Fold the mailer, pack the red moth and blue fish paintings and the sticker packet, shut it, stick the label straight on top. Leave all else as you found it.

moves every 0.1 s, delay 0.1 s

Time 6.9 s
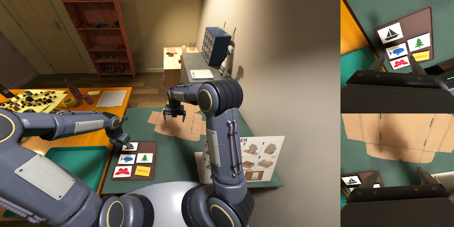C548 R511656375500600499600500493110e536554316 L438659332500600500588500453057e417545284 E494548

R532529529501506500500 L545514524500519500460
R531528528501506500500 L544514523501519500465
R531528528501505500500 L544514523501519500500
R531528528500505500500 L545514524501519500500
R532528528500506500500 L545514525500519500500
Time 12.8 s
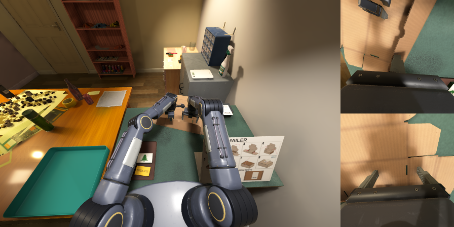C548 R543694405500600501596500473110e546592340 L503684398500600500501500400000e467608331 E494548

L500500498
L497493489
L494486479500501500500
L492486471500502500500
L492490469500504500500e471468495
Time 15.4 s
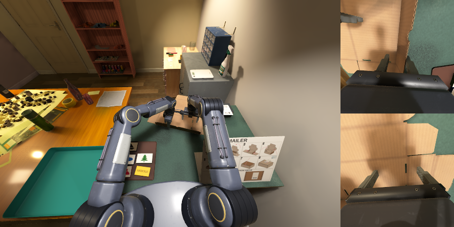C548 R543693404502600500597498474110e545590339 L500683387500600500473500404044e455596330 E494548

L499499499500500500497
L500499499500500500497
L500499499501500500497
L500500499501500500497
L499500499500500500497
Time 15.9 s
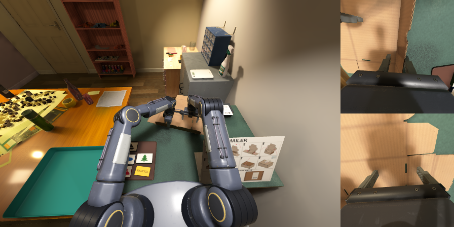C548 R543693404502600500597498474110e545590339 L500683387500600500473500404037e455596330 E494548

L499500499500500500497
L500499499500500500497
L500499499500500500497
L500499499500500500497
L500499499500500500497
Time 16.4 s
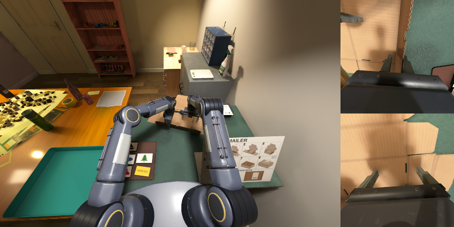C548 R543693404502600500596498474110e545590339 L500683387500600500473500404029e455596330 E494548

L500500499500500500497
L500500499500500500497
L499499499500500500497
L499499499500500500497
L499499499500500500497
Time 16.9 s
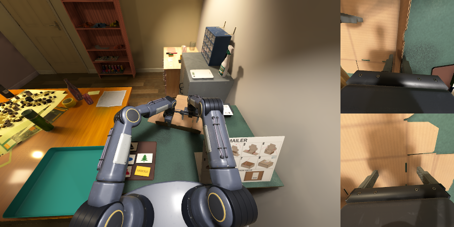C548 R543693404502600500596498474110e545590339 L500683387500600500473499404022e455596330 E494548

L500499499501500500497
L500499499501500500497
L499499499500500500497
L499500499500500500497
L500500499500500500497
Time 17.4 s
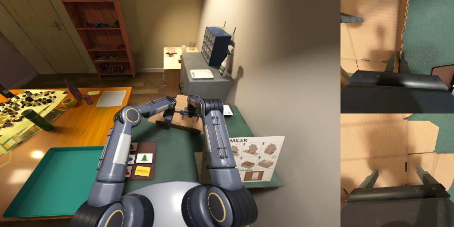C548 R543693404502600500596498474110e545590339 L500683387499600500473500404014e455596330 E494548

L500499499500500500497
L500499499500500500497
hold
L499499499500500500497
hold
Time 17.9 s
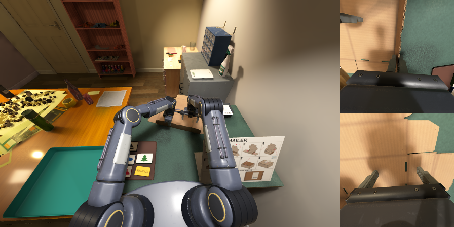C548 R543693404502600500596498474110e545590339 L500683387499600500473500404007e455596330 E494548

hold
hold
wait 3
R499498498
hold
hold
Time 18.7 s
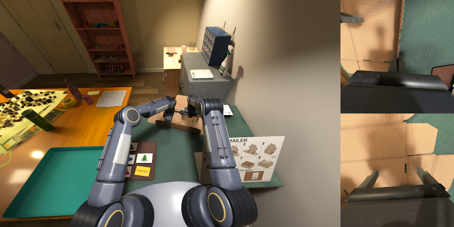C548 R543692404502600500597498474110e545590339 L500683387499600500473500404002e455596330 E494548

hold
R488499494500497500500 L490500490500496500500
R476499490500494500500 L480500481500493500500
R469498488500492500500 L475500477500492500500
R471498489500492500500 L476500478500492500500
R472499489500492500500 L477500478499492500500
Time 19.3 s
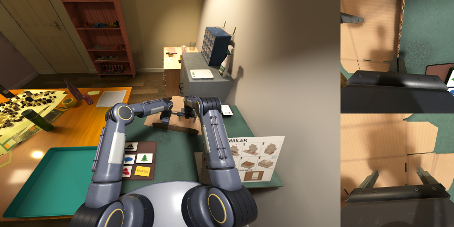C548 R533692400502600500598498483110e540586337 L493683380500600501482500402002e445587328 E494548

R472499489500492500500 L478500478499493500500
R471499489500493500500 L477500478500492500500e478488493
R471499489500493500500 L477499478500492500500e478488492
R470499489500492500500 L477499478499492500500e481488491
R471499489500492500500 L478499479499492500500e484487490
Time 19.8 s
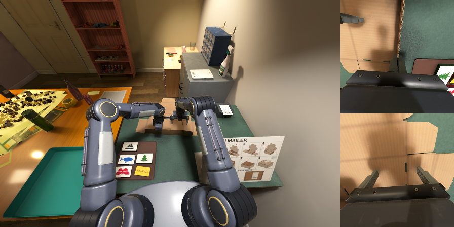C548 R518692395502600500600498497110e532584335 L480683369499600501496501400002e434579323 E494548

R472500489500492500500 L478499479500492500500
R474500490500493500500 L479499480500493500500
R483503493 L487500487499495500500
R495506497 L496500495
R500507499
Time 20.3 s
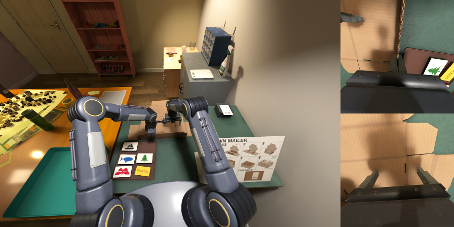C548 R506693391502600500600498508110e526584334 L471683361500600500508500400002e429573319 E494548

R501507499 L501499499500500500522
R500506499
hold
R500505499500500499500
hold
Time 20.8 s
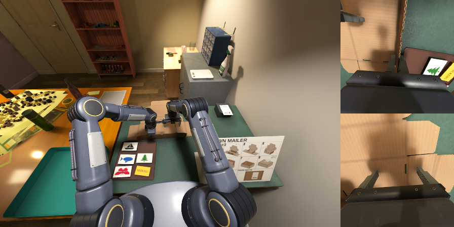C548 R506694391500600500600500508110e527585335 L471683361499600500508500400017e429573319 E494548

R501505499
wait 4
L500500500
hold
hold
L500483496500498500500
L500469491500494500475
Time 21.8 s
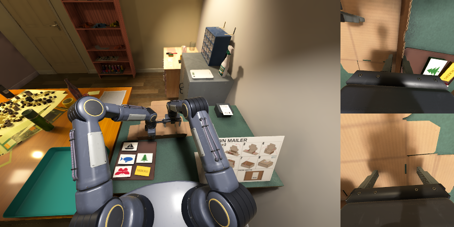C548 R506694391500600500600500508110e527585335 L471683361499600500509500400024e429574319 E494548

L498474486500486500500
L496490482500478500500
L495500483501475499500
L494505485503475499500
L492508489505476499500
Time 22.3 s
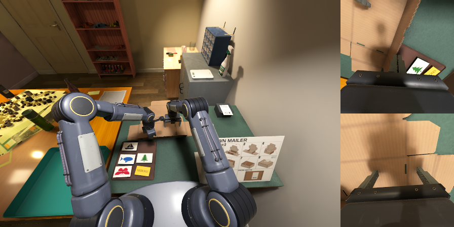C548 R506694391500600500600500508110e527585335 L469675353500600501542501409000e428564312 E494548

L492510492506477499500
L490512494507477499500
L487512495508476499500
L480513496508476498500
L474515497508477497500
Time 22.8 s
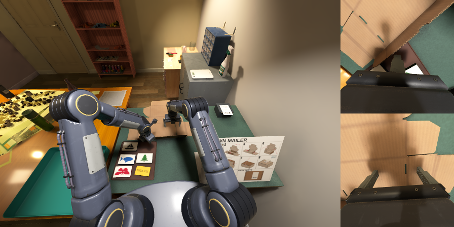C548 R506694391500600500600500508110e527585335 L463681350499599514577510437000e434558309 E494548

L469517498509477496500
L467516501508477496500
L472509513505480496500
L480503525502482496500
L489501532499483496500e466516508
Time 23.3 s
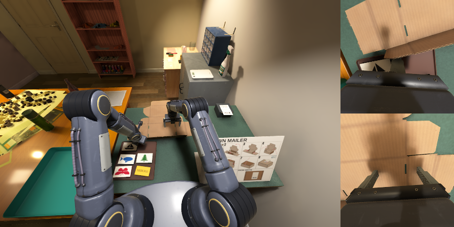C548 R506694391500600500600500508110e527586335 L447689353498597526596509474000e442558311 E494548

L499501533497484496500e471519510
L508500531494485496500e479522512
L516498526490486497500
L525498520487488497500
L532499514487491497500
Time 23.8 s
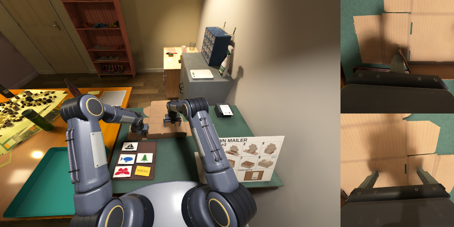C548 R506694391500600500600500508110e527585335 L452689370499599510600501504000e431571318 E494548

L536501505490495498500
L537502495494498500500
L533504484
L527506477
L513504483
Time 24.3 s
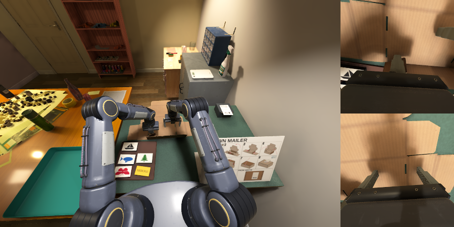C548 R506694391500600500600500508110e527585335 L469690367499600500600501509000e439575322 E494548

L504501493
hold
hold
L489496515500501499500
L476492530
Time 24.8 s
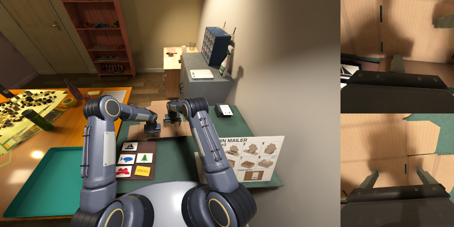C548 R505694391500600500600500508110e526585335 L469690367500600500600500508000e440574322 E494548

L467492528502501500500
L463494516505502501500
L459496504507502501500
L455498496506502501500e470492488
L453499496502501500500e468499490
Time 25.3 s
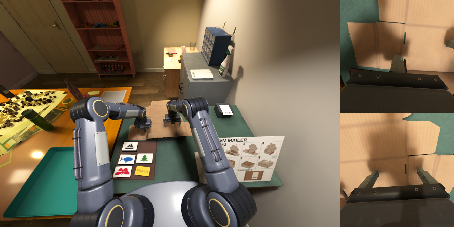C548 R506694391500600500600500508110e527585335 L451688375499600507600500505000e431574320 E494548

L453500499498499500500e471505493
L454500501496499500500
L454499501496499500500
L453500501496498500500
L458502502497498499500
